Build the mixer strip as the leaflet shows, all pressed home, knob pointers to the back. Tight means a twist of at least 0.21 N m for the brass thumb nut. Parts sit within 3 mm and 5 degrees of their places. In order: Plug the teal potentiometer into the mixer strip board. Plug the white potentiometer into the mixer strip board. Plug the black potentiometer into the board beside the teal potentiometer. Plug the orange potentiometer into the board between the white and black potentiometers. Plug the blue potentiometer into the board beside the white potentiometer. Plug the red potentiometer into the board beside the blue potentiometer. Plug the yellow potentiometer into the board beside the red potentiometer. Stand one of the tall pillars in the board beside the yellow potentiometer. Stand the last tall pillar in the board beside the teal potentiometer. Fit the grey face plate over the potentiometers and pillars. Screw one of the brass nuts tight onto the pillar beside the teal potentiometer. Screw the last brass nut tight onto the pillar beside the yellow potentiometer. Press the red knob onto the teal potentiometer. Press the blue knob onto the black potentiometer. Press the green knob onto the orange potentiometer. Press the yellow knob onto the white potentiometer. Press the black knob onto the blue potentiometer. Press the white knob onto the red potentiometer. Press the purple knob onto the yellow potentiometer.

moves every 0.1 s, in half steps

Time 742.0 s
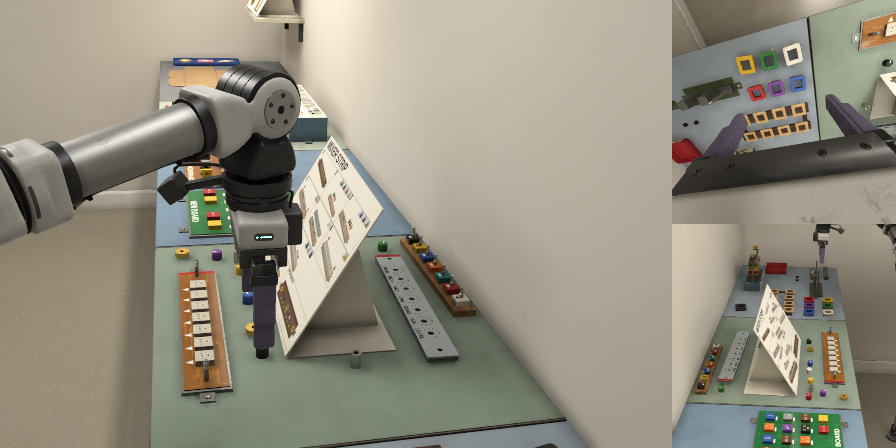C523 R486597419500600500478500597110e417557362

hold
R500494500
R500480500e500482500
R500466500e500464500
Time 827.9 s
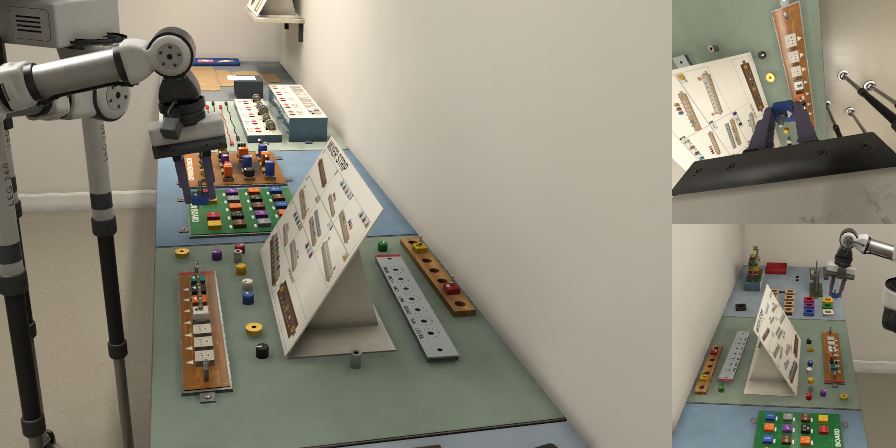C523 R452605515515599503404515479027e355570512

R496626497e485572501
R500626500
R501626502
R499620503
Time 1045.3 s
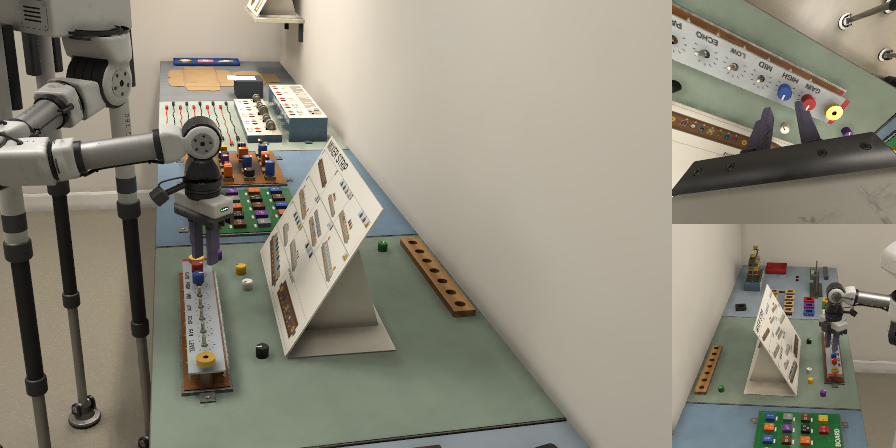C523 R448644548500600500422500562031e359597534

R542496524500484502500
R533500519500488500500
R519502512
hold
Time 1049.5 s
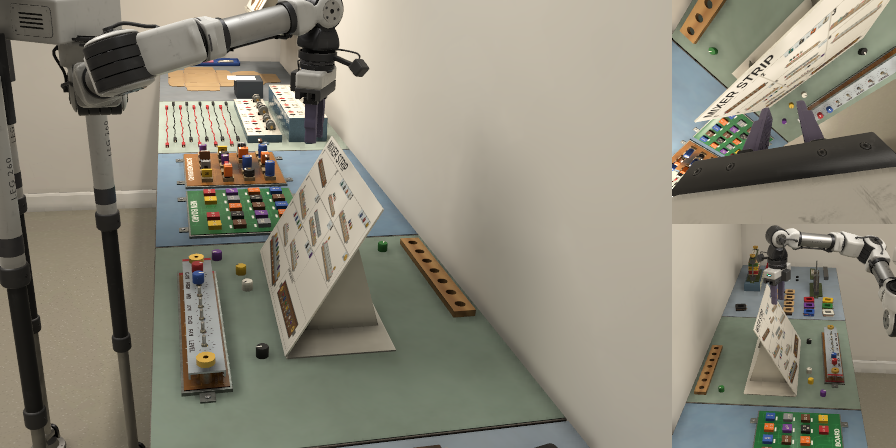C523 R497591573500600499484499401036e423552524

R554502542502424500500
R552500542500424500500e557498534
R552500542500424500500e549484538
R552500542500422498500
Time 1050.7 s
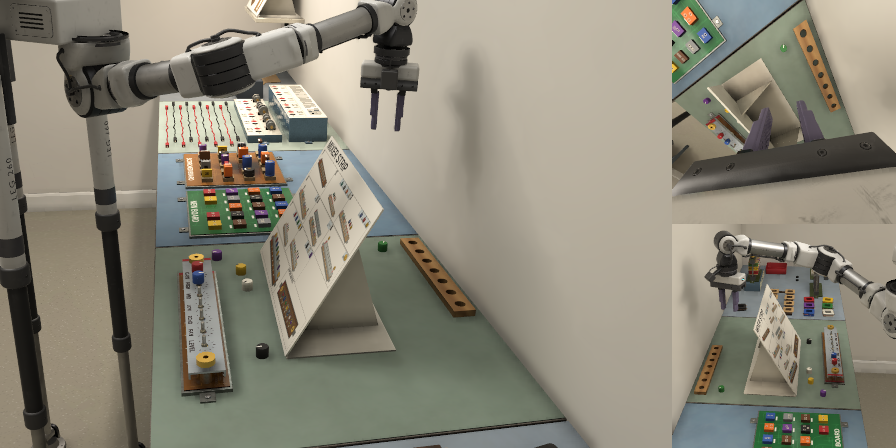C523 R531592600500600500600500499036e458556552

R543534534500424500500
R537546529500422500500
R527556521500422500500
R517564515500424500500
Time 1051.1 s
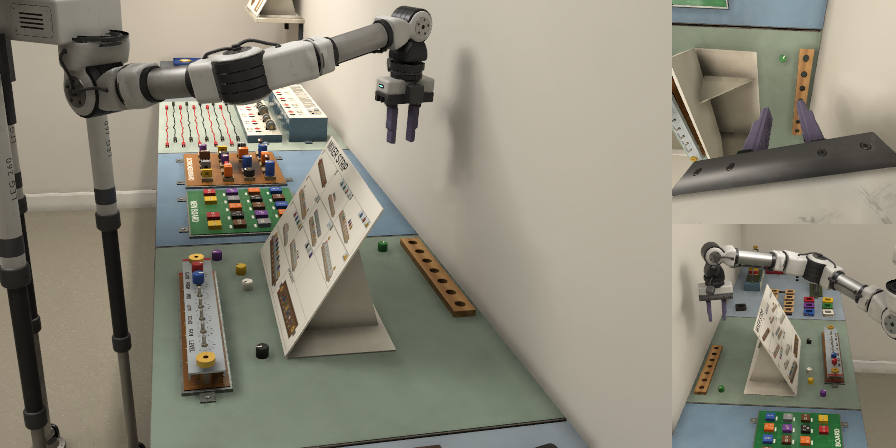C523 R539601606500600500584500553036e464562560

R512578508500424500500
R506590504502424500500
R502604502502436500500
R500610500500450500500
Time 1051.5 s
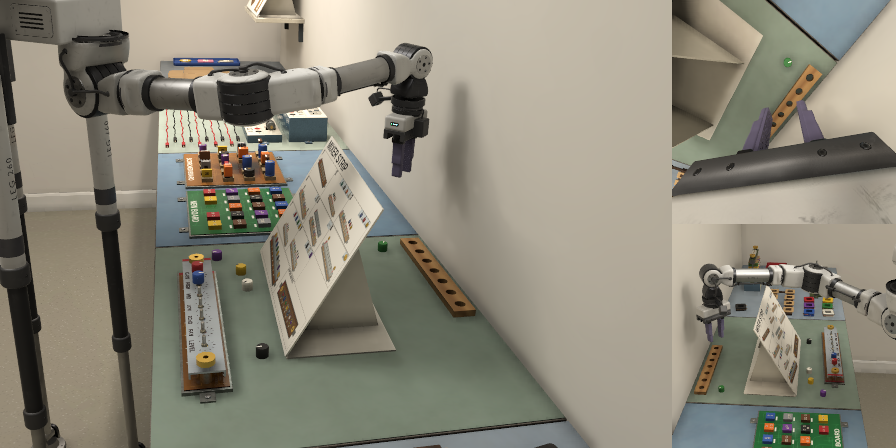C523 R541621608499600500545500589036e465572559

R500600500500470498500
R498580502
R498556500500498500500
R500536500
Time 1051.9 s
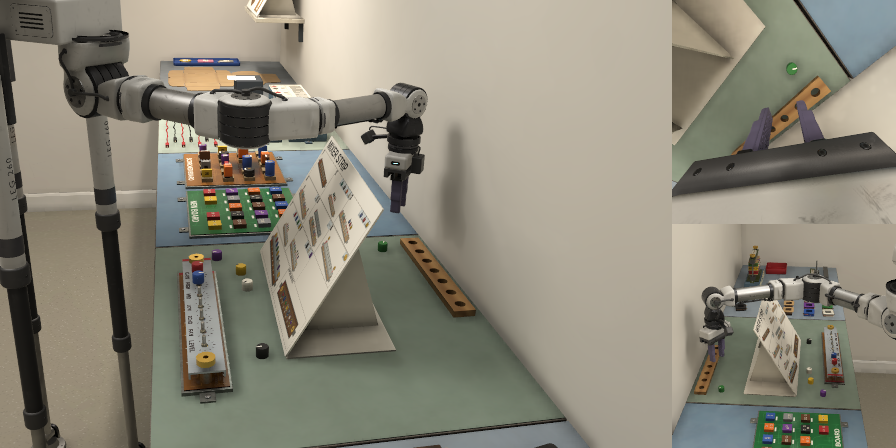C523 R541639608500600500533500594036e465581558

R500516500
R500504500
R500500500
hold
hold
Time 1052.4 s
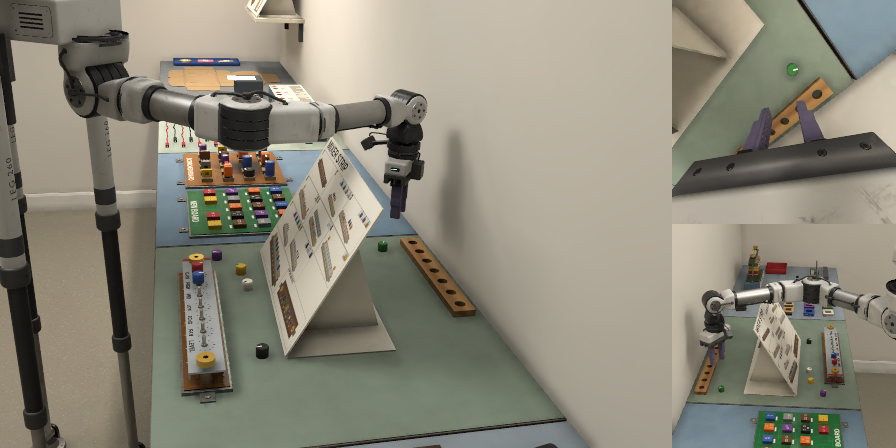C523 R541641608500600500533500594036e465582558

Re502474498
hold
R500500500e502430508
R498502500e501412514
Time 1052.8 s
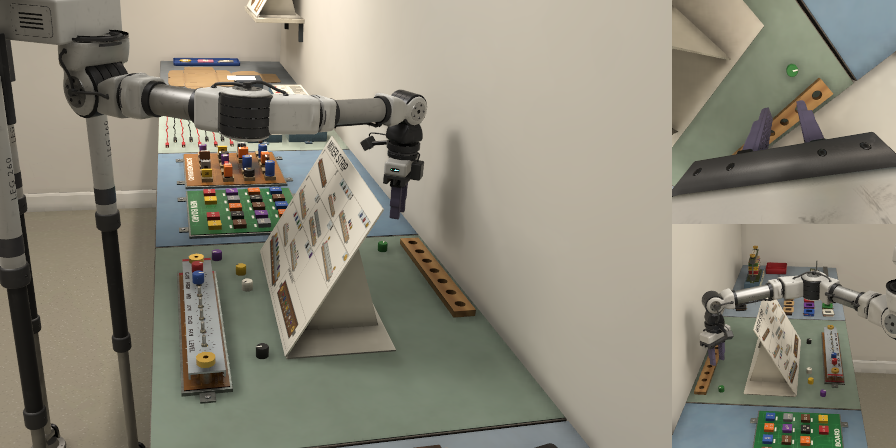C523 R541641608500600500533500595036e465574559

R500498496e499420518
R498500498e501434524
R500500498e501434530
Re501440534
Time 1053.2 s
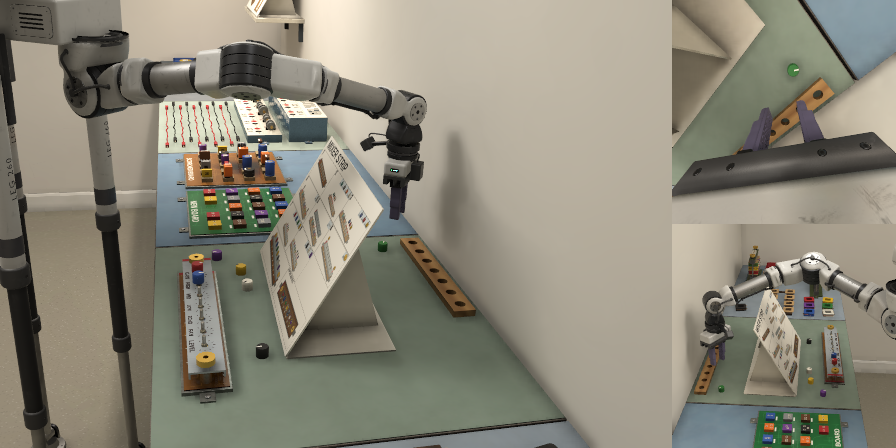C523 R541641608500600500533500594036e465558564

R498500498500500502500e501446538
Re500450542
Re498454542
hold
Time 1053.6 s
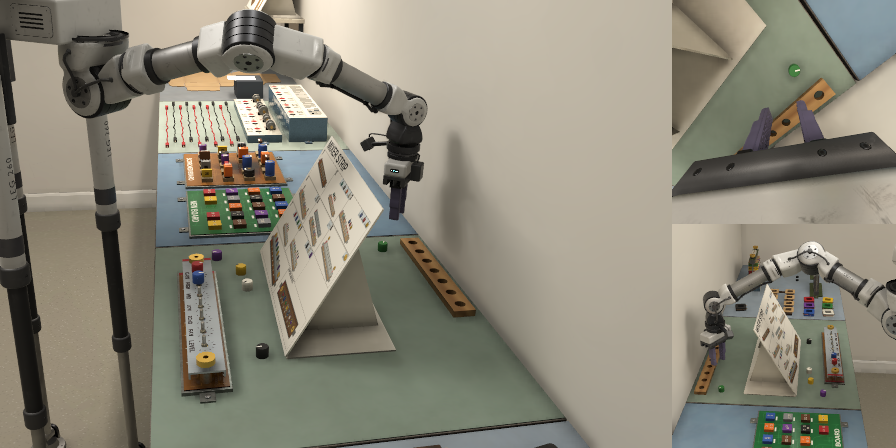C523 R541641608500600500533500595036e465547573

R500500500e500490512
hold
hold
R498500502
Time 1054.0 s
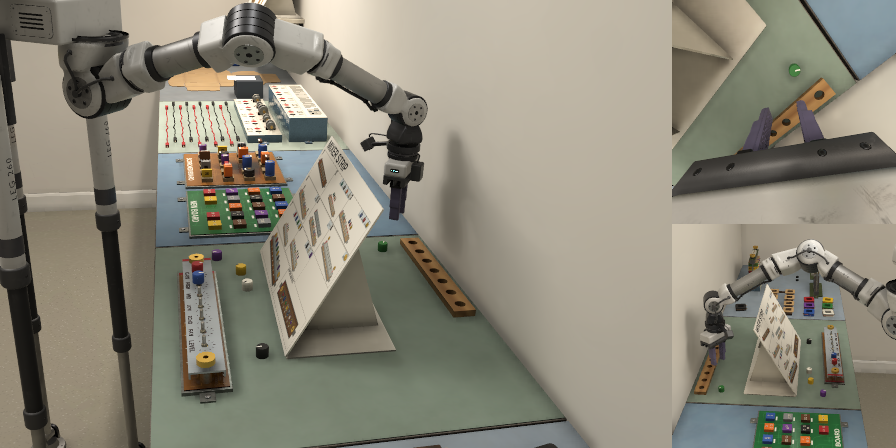C523 R541641608500600500533500595036e465546574

R491508514e498504494
R485518525e500514488
R481538529e505530484
R481556527e509548480
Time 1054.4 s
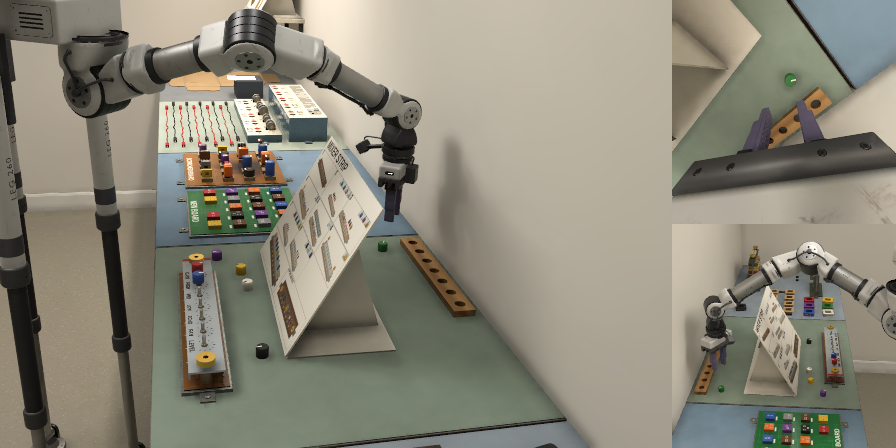C523 R538645612500600500533500595036e466549572

R483578525502500498500e513568476
R487588522e515574485
R494572512e512556496
R498546504
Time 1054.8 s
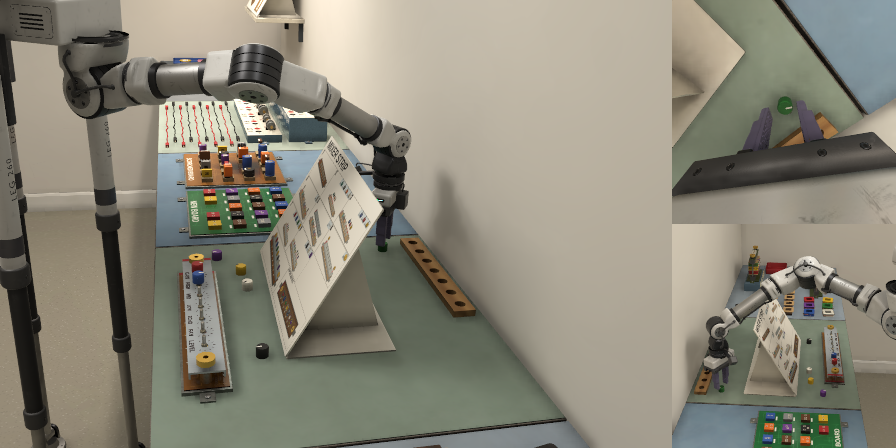C523 R535662616500600500533499595036e468563569

R500524500
R500516500
hold
hold
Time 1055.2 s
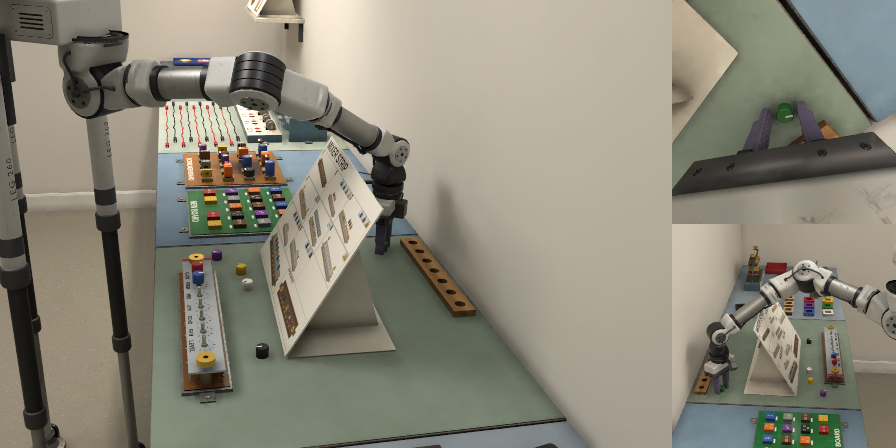C523 R535666616500600500533499594036e469565570

R500498500500500500464
hold
R500500500
hold
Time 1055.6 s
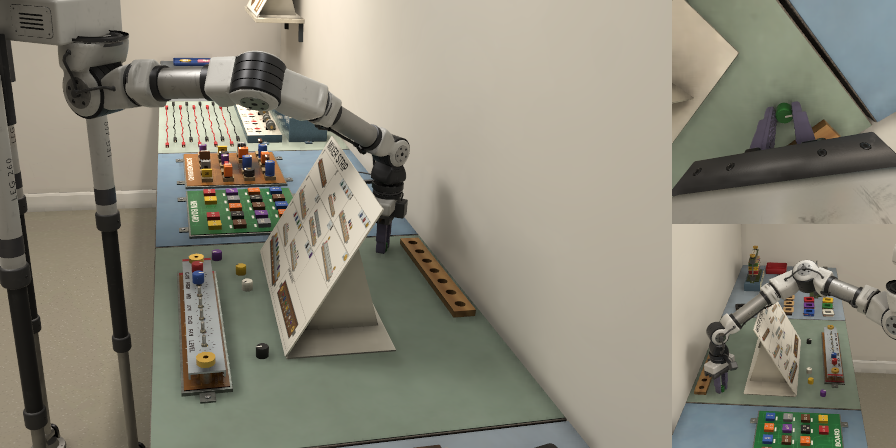C523 R535666616501600500533499594021e469565570

hold
hold
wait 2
R500472500
R500442502
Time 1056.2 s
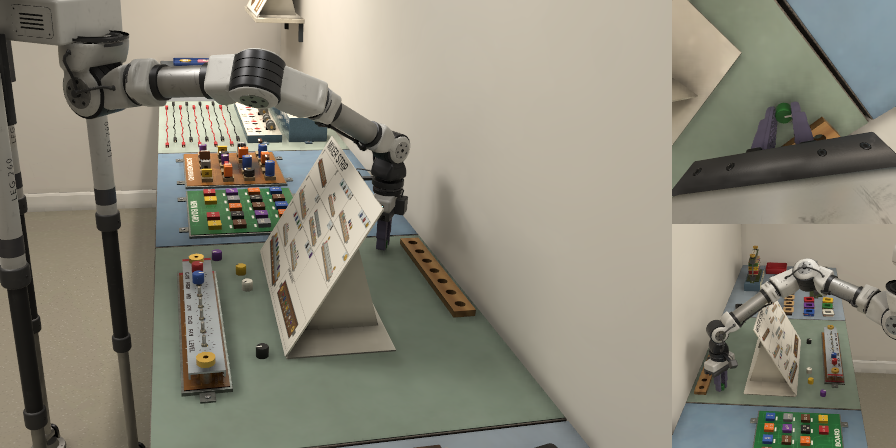C523 R535662616501600501533499594021e468564569

R498416506
R491410516e486456491
R478430547e494470502
R457462572500504502500e499476516
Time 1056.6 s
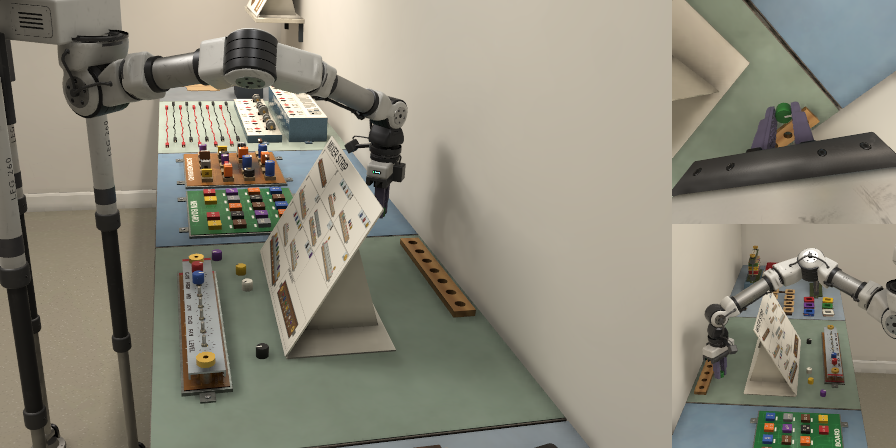C523 R532646623501600501533499594021e466555568

R425486569498508502500e494486498
R398494546500512500500e483486471
R381498515500518500500e470488445
R372500493500522500500e463494430
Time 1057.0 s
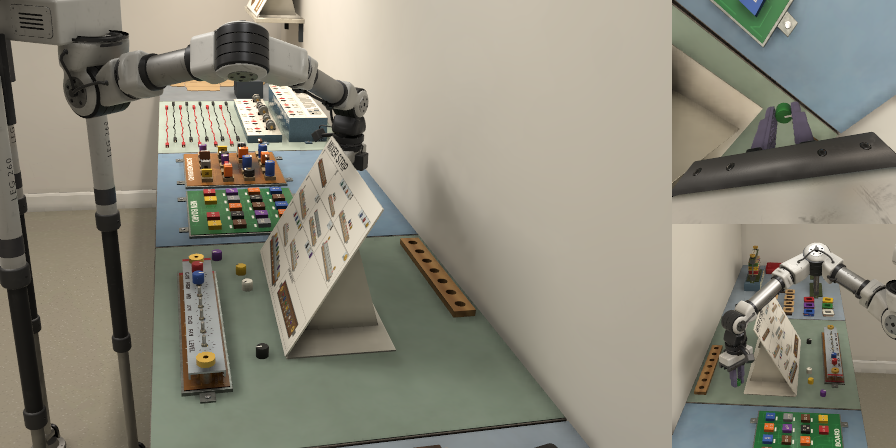C523 R509644631501600500543500590021e463551563

R369500481502526502500e457506422
R371500475502530502500e455512424
R373500467500530502500e451510428
R378500457500530502500e445514426
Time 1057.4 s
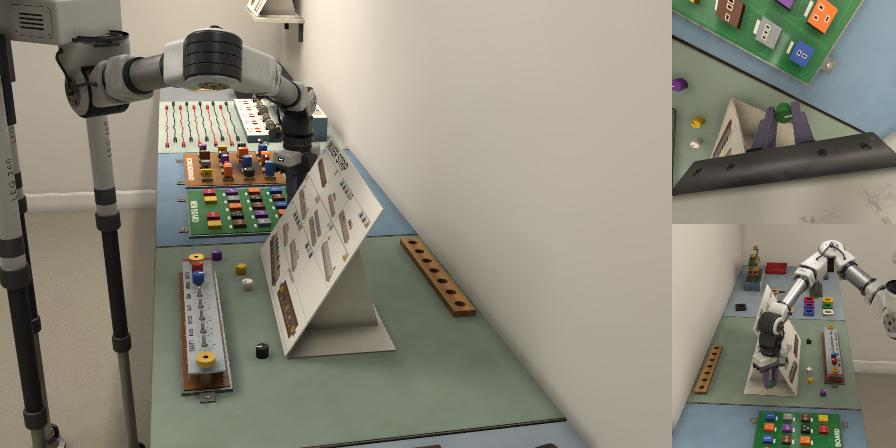C523 R482644625501600500561500579021e453552548

R394500434500530502500e427504419
R415500411500530502500
R448500390500528502500e389498414
R477500379500528500500e377524411
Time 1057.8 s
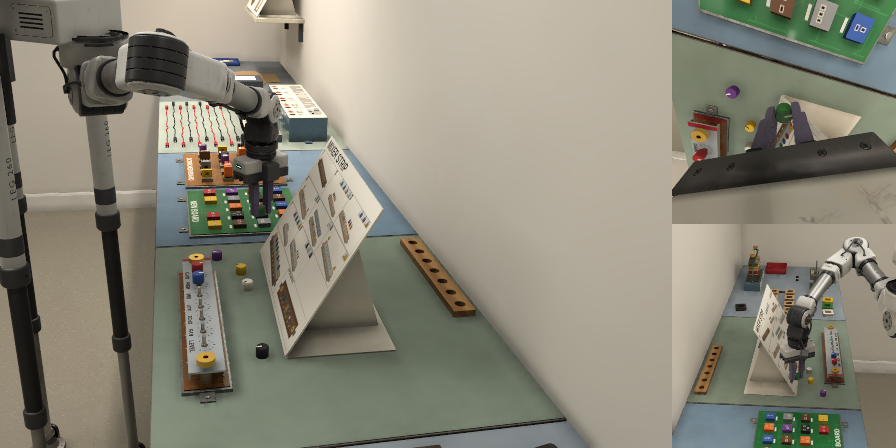C523 R467644604500600500577499564021e434552530

R487502371500530500500
R485502371500530500500
R477500375500530502500
R469500377498528502500
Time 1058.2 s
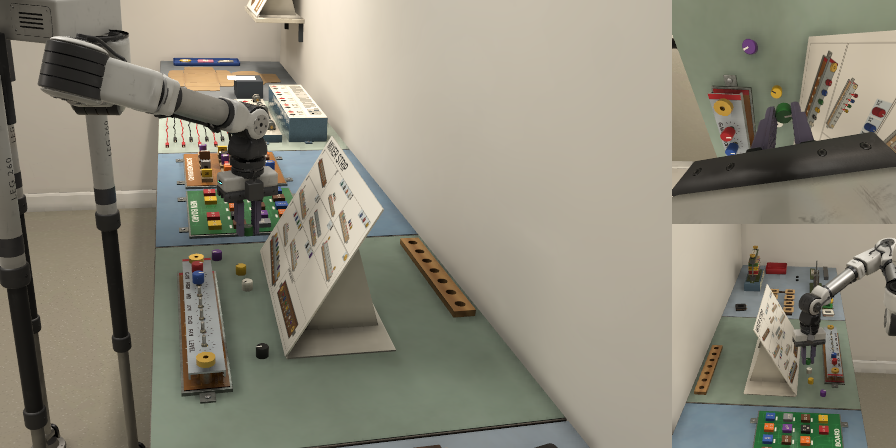C523 R463644576500600501589500545021e406554517

R461502376498528500500
R455502380500528500500
R450500384500524500500
R452500388498518500500
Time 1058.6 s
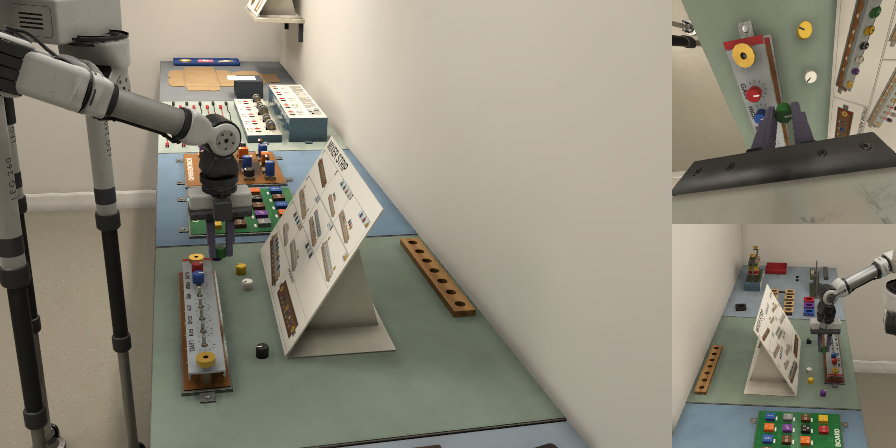C523 R453645550500600501596499528021e378552516

R458506402498512500500
R467512425
R480520455500502502500
R493524480
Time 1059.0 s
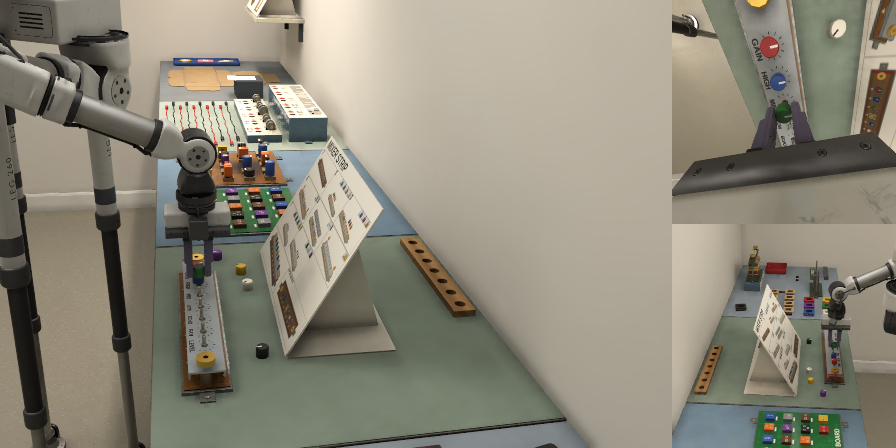C523 R446648536500600500597500524021e365552517

R498516494
hold
hold
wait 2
R502502500
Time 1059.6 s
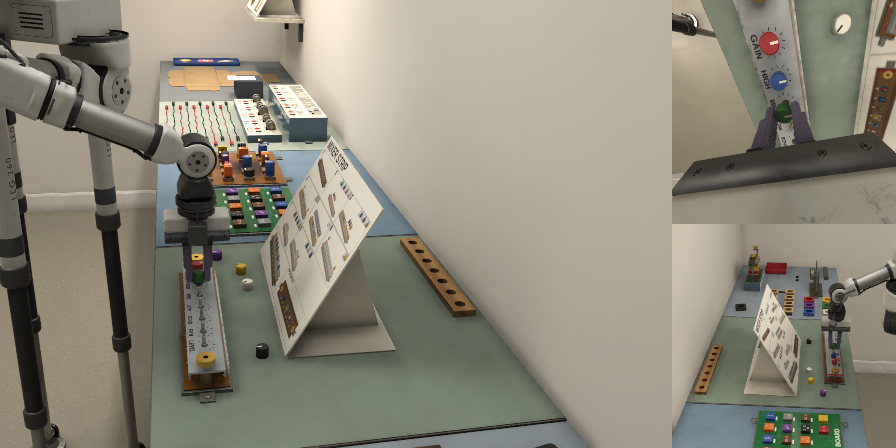C523 R446649536500600500597500524021e366553517

R502504498
R504506494
R504508494
R502510496
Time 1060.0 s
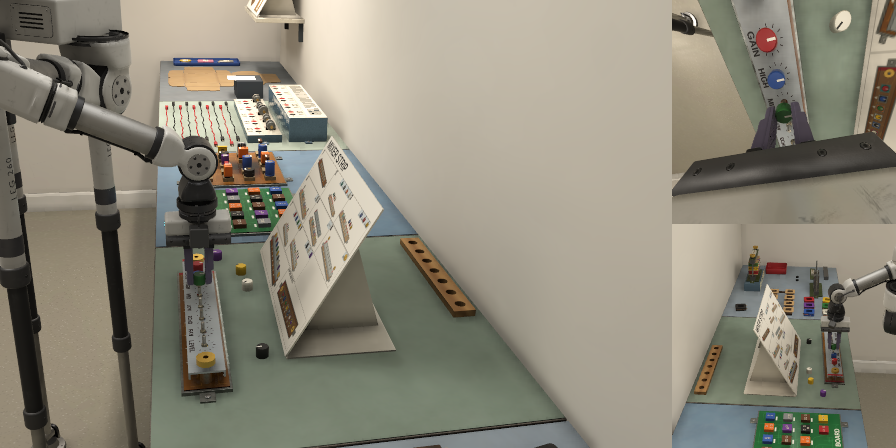C523 R447650535500600500597500524021e366554517

R500512498
R500512500
R500510500
R500514500
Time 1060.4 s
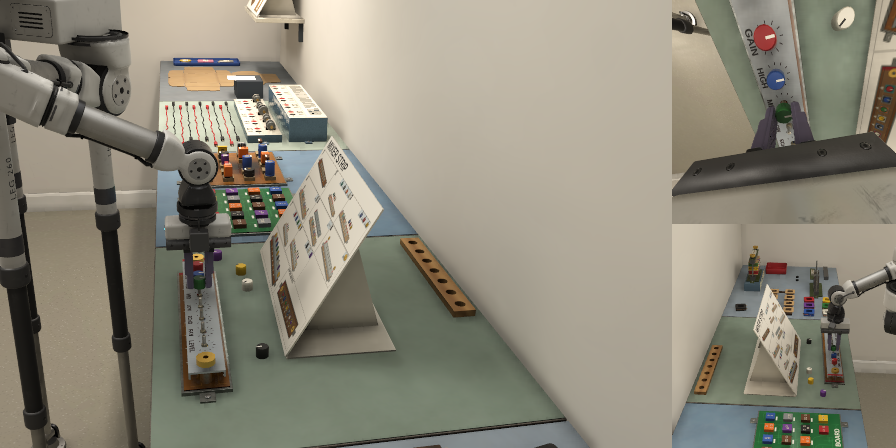C523 R447652535500600500597500524021e367555516

R500518502
R500514502
R500510502500500498500
R502514502
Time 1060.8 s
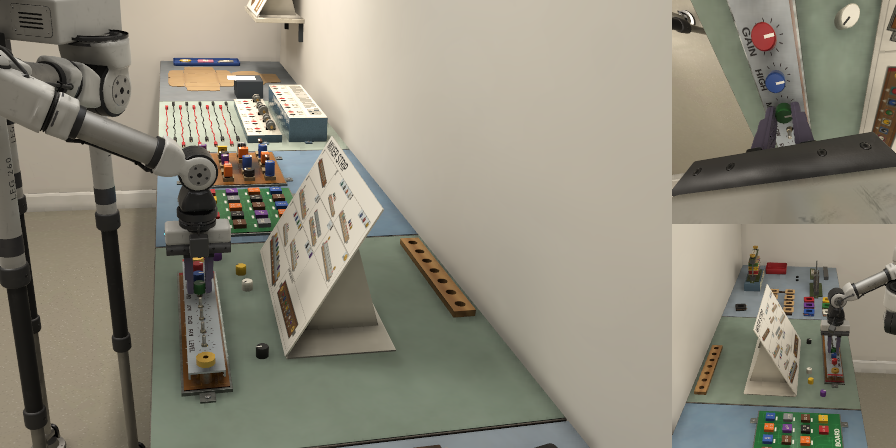C523 R447654535500600500597500524021e367557516

R500518502
R502522502
R502502500500500500500
hold
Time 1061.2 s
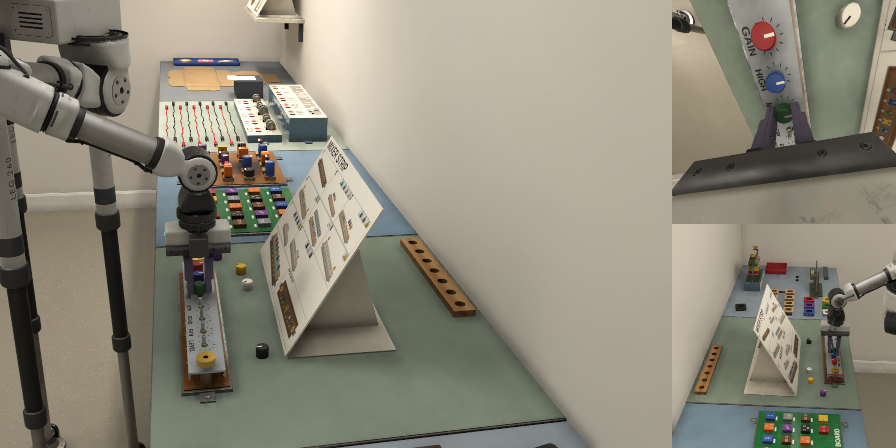C523 R447655535500600500597500524021e367557516

hold
hold
hold
hold
R502514502
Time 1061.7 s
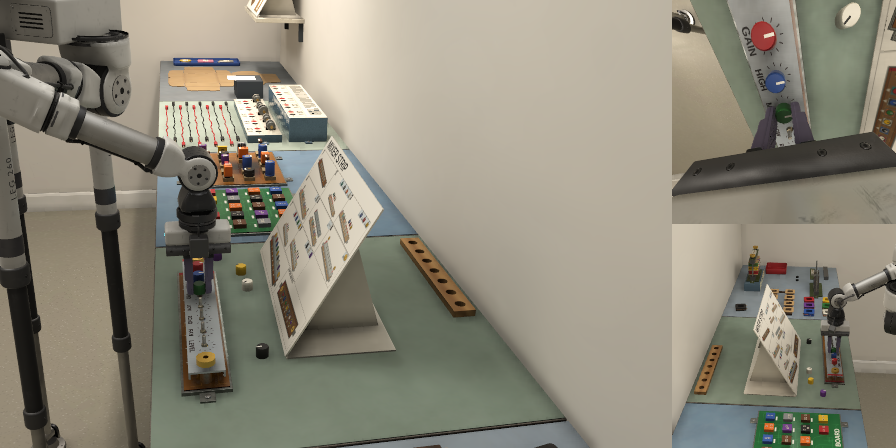C523 R447655535500600500597500524021e367557516

R502522502
R502518502
R502510502502500500500
hold
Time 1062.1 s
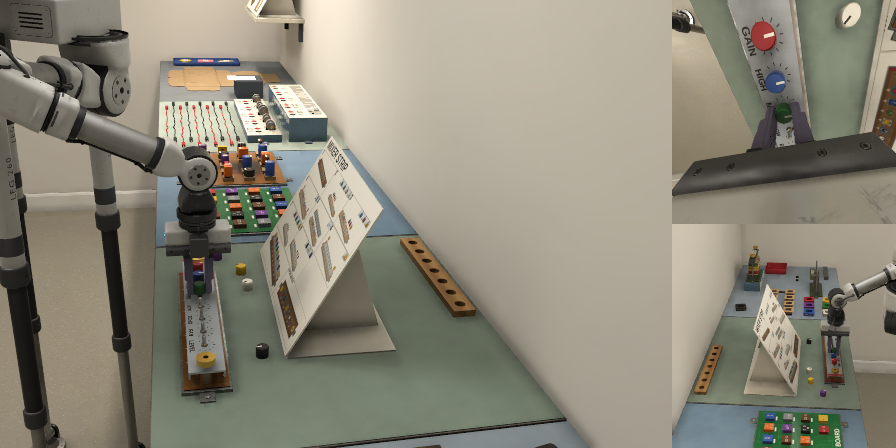C523 R447655535500600500597500524021e367557516

hold
hold
R502504502
R502500502
R502498502
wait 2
R500500500500500500500
hold
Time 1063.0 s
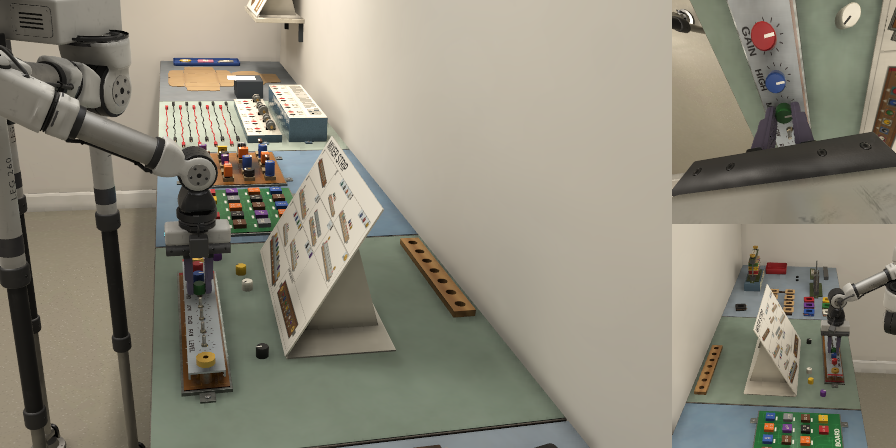C523 R447655535500600500597500524021e367557516

hold
hold
R500500500500500500510
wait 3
R500490500
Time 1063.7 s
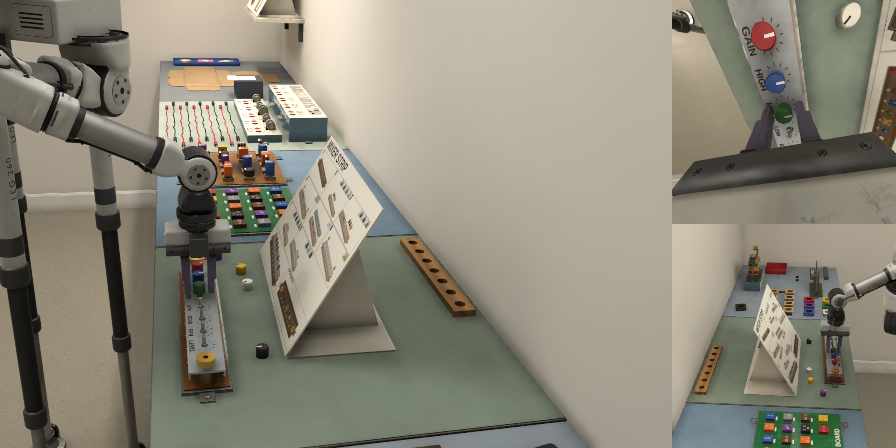C523 R447655535500600499597500524031e367556516

R500468502
R504454510502498500505
R515456527500492500500
R530468553500478500500
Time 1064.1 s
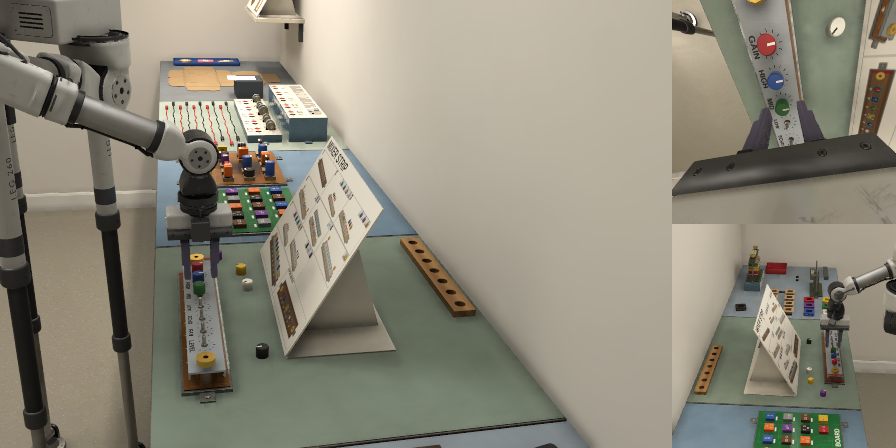C523 R448646537500600500596500526036e367552517

R545484584500454500500
R554500602500434500500
R556514608502424500500
R550530594502428500500
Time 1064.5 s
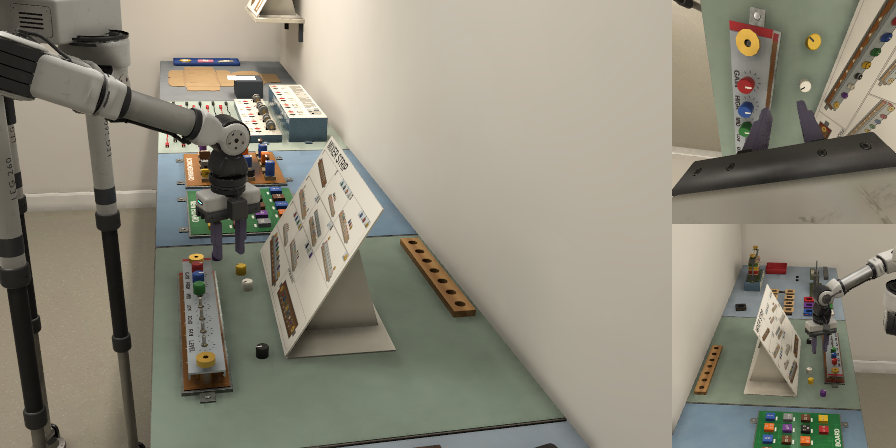C523 R459646558500600500576500565036e386553515

R533550565502444500500
R519558537500462500500
R509548516500480498500
R504530506
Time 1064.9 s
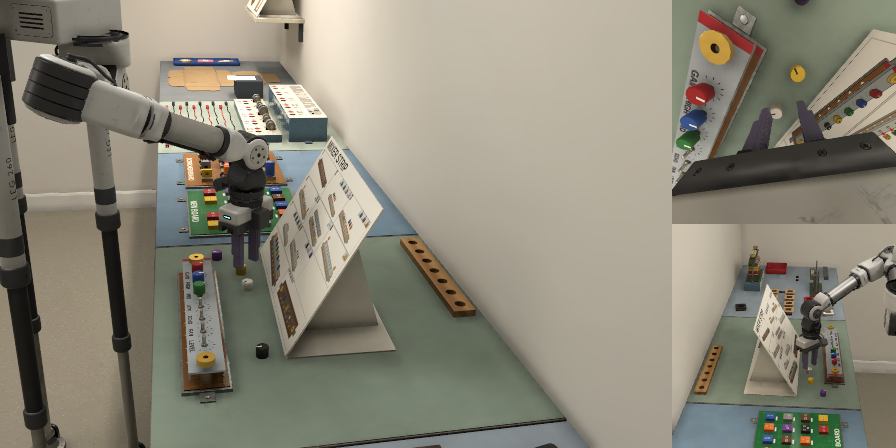C523 R464657568500600500552500585036e401561514

R500514502500498500500
hold
hold
R489502524
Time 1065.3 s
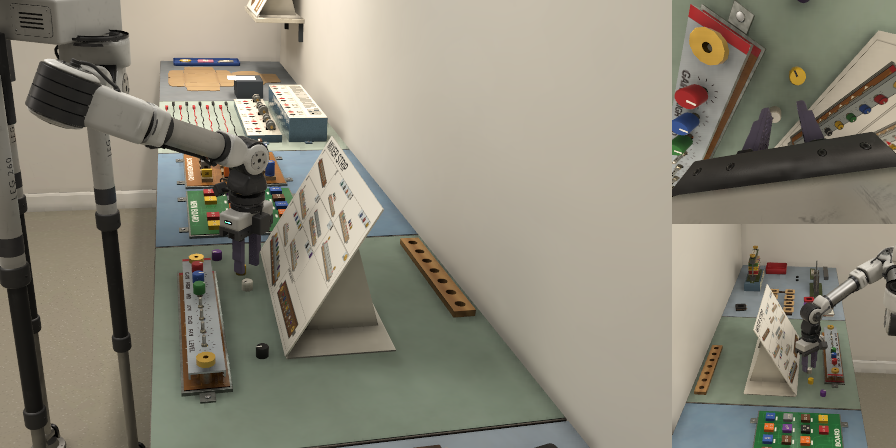C523 R464658568500600500552500586036e402562514

R480504545
R480508549
R484512539
R491522524
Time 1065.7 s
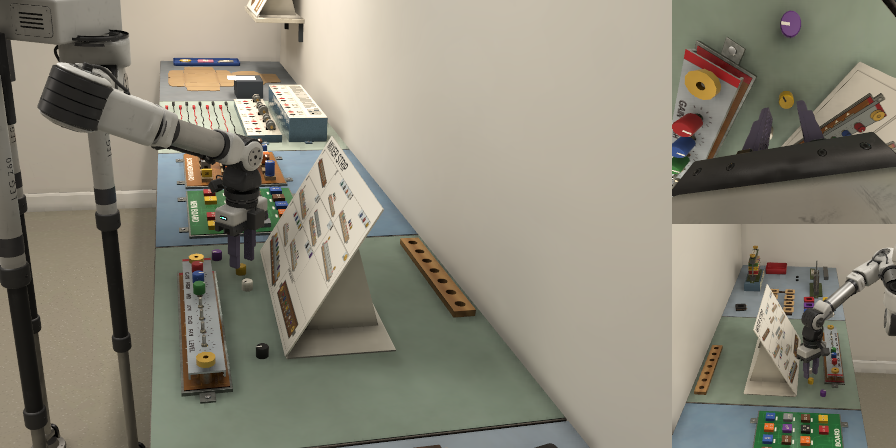C523 R461660577500600500552500586036e406564515

R498528508
R500524502
R500516500
R500508500
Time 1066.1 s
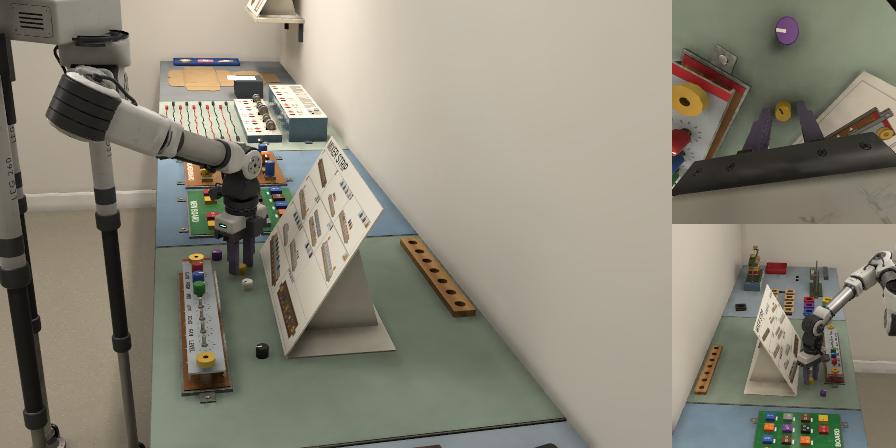C523 R460665579500600500552500586036e409567515

hold
R500500500
R500500500500500500464
hold
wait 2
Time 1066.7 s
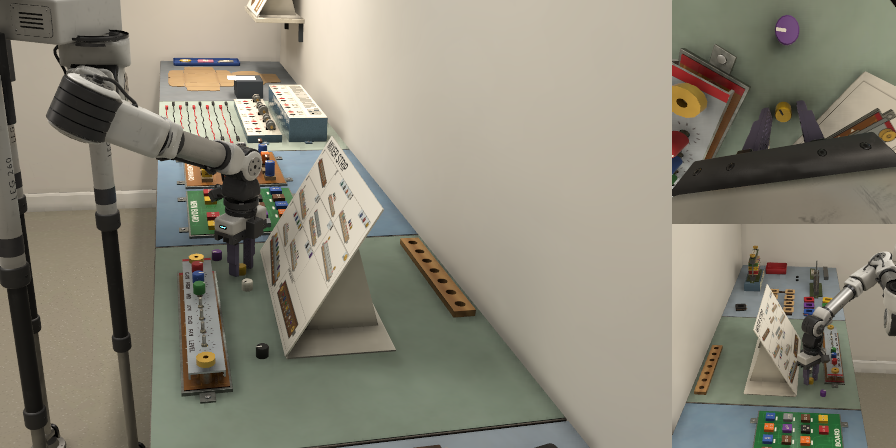C523 R460665579500600500552500586029e409567515

hold
hold
hold
hold
R500474498
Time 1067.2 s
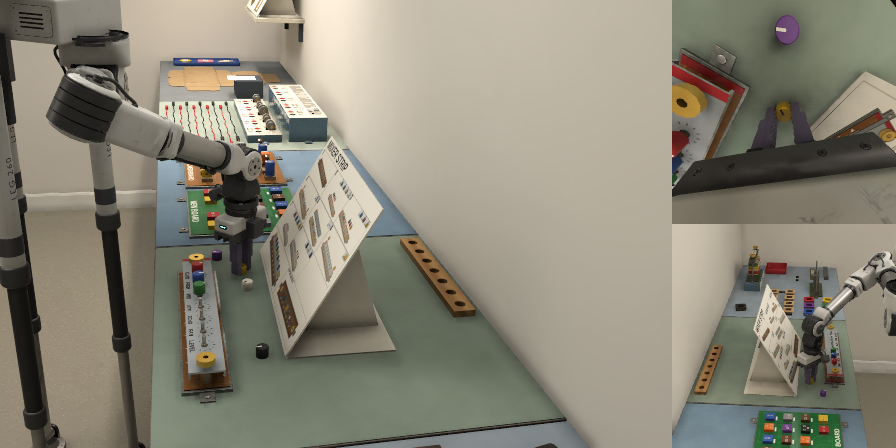C523 R460665579500600500552500586021e409567515

R500446498500502500500
R498422494500514500500
R496414488500528500500
R493432472500548500500e444464498
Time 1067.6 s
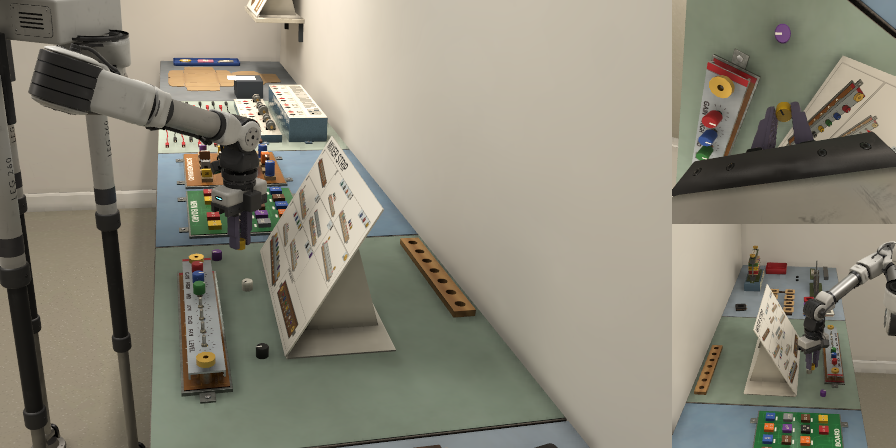C523 R460648577501600500564500577021e403557516

R492460458500566502500e442480496
R490482450500576502500
R492492448500578500500
R490498448500576500500
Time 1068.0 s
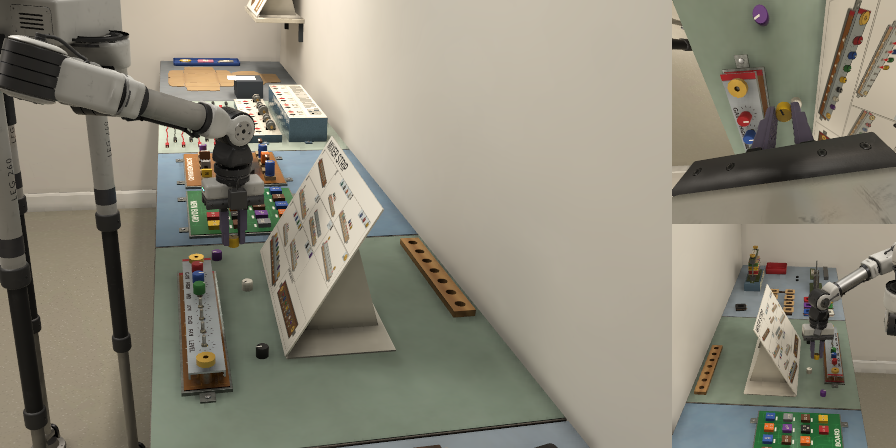C523 R458644566500600501595499531021e391554515

R488502449500574502500
R490502450500576502500
R490500450498576500500
R490500450498576500500
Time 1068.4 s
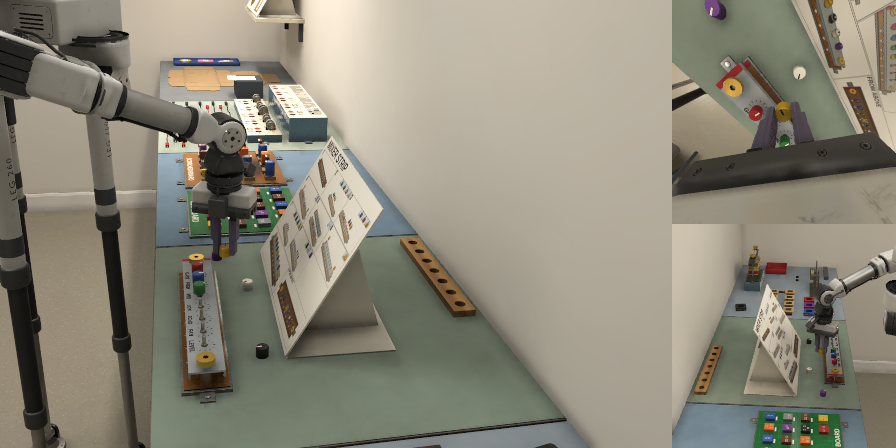C523 R455644555500600500597500475021e382552515

R490500450500576500500
R490500450500576500500
R490500450498574502500e468502501
R490502450498574502500e462528495
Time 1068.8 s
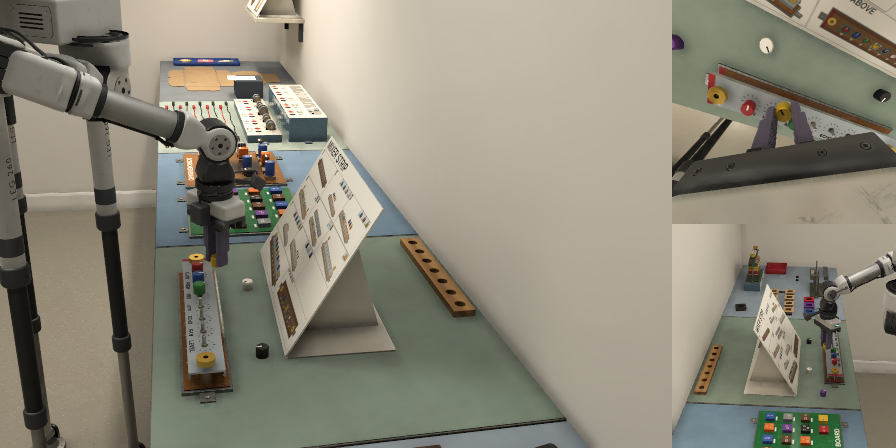C523 R453644544500600500569500427021e374551516

R490502450500576500500e466528499
R490500448500576500500e470510503
R490500448500574500500
R488506443500568500500
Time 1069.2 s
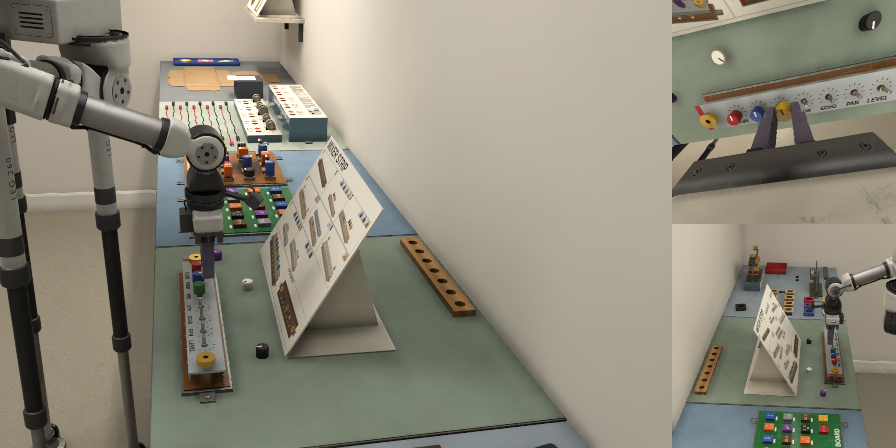C523 R451645532500600501519501402021e367555516

R488510440498556502500
R492516458498534502500
R495522478500514500500
hold
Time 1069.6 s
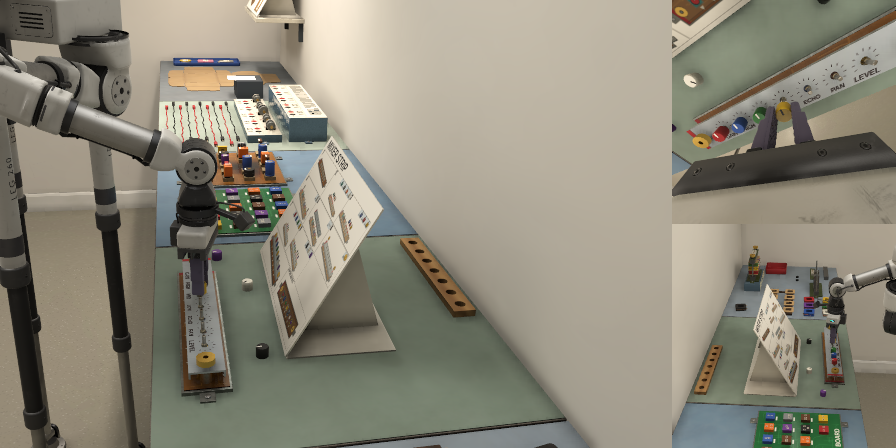C523 R449648524500600501497501400021e365556516

R498506498500500500500
R500500500
hold
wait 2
R500502502
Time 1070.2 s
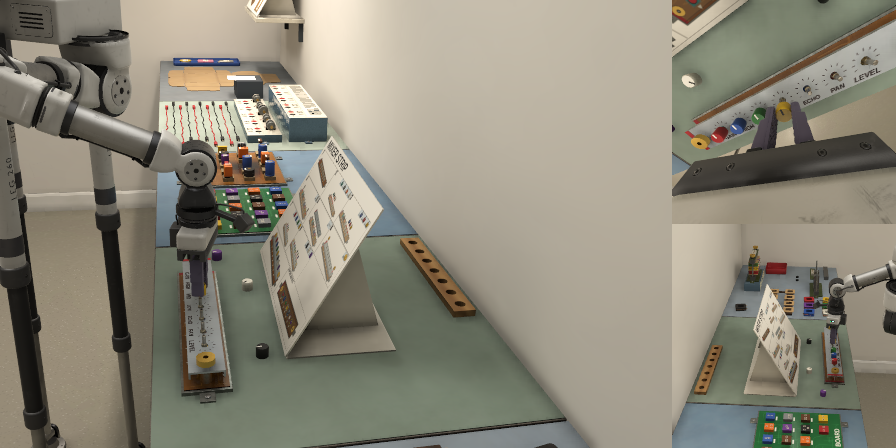C523 R449649524500600500497500400021e365557516

R502508502
R502510502
R502510500
R500510500
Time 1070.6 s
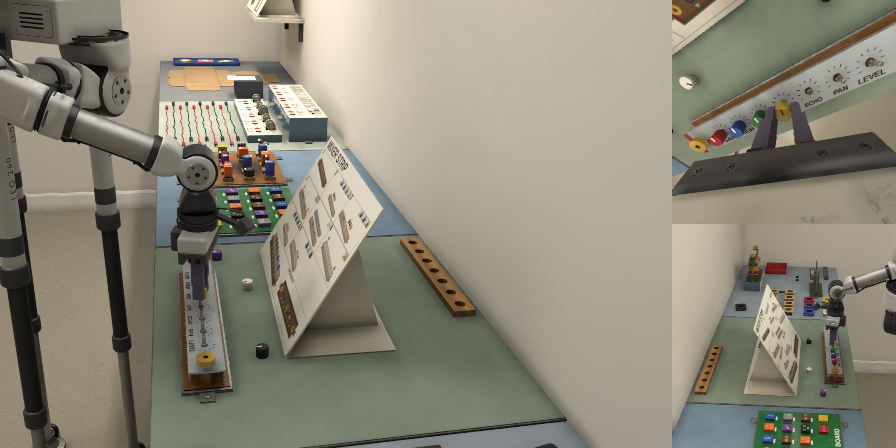C523 R449651525500600500497500400021e366558516

R500512500
R500514500
R500518500
R500512500
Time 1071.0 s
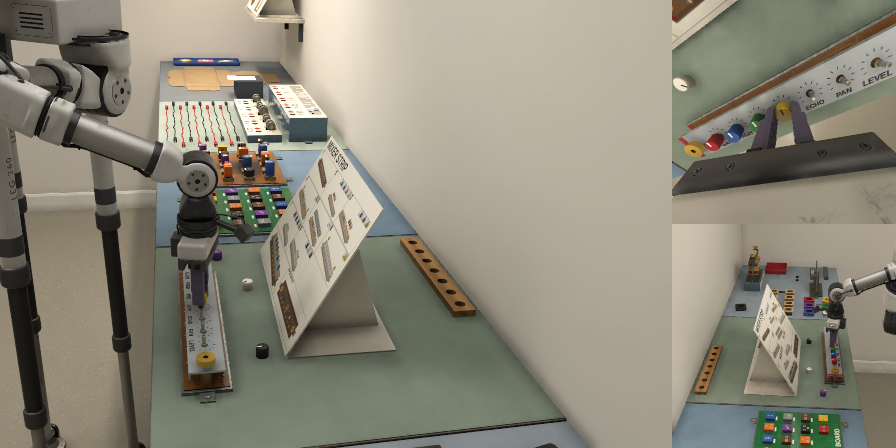C523 R449653525500600500497500400021e366559516

R502510500
R502512500
R502518500
R502522500
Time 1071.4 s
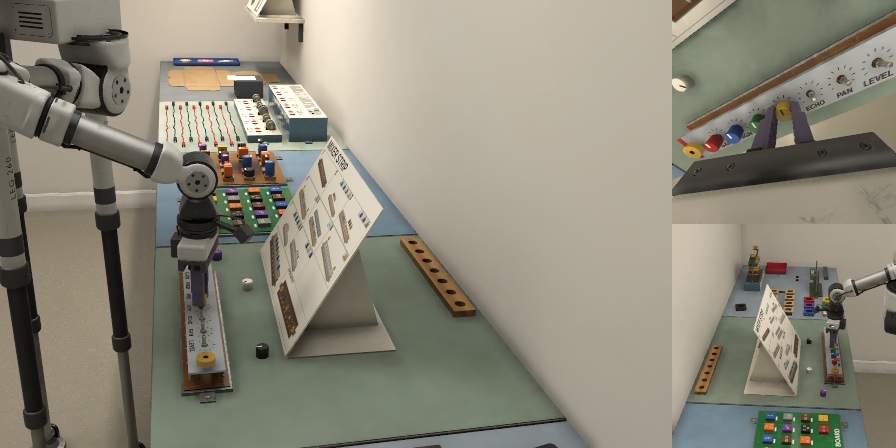C523 R449654525500600500497500400021e366559515

R502502500
hold
hold
hold
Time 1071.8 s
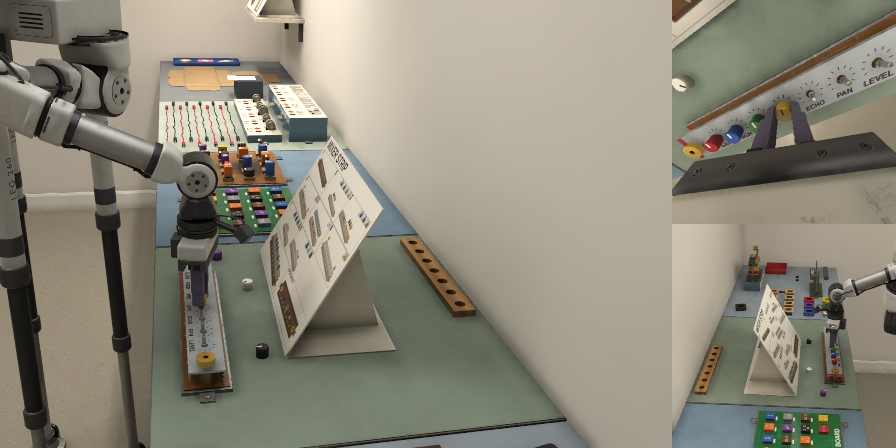C523 R449654525500600500497500400021e366559515

hold
hold
R502514500
R502522502
R502518502
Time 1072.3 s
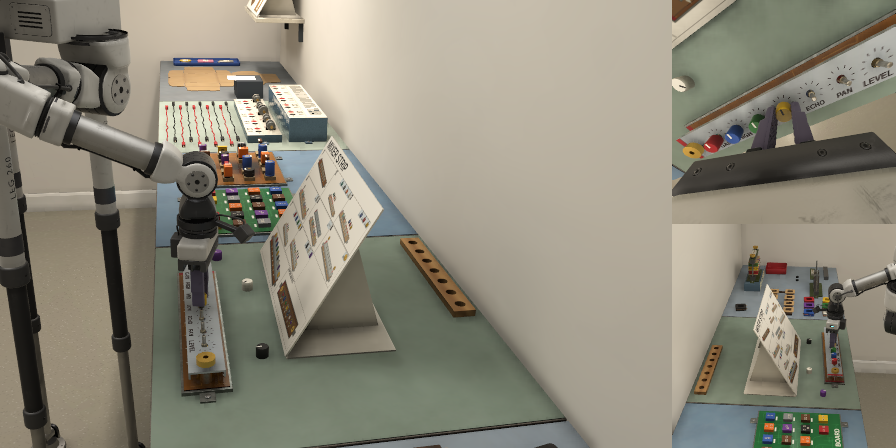C523 R449654525500600500497500400021e367559515

R502512500
R502510500
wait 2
R502506500
R502502500
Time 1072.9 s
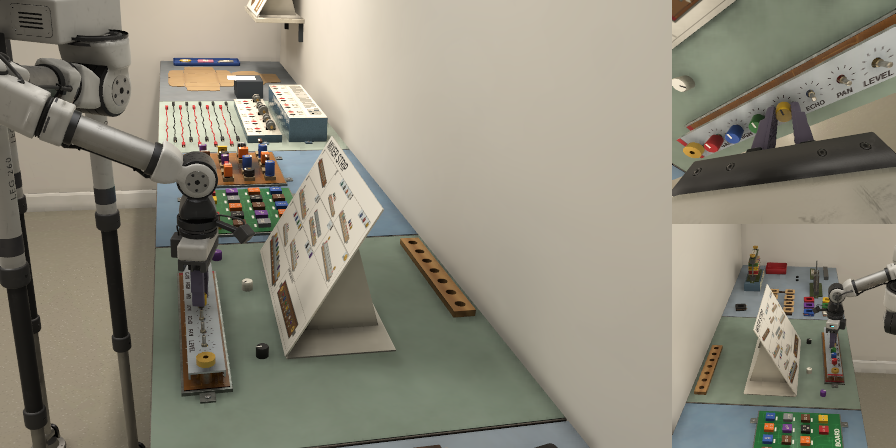C523 R449654525500600500497500400020e366559515

R502500500
hold
R502498500
hold
hold
R502498500500500500511
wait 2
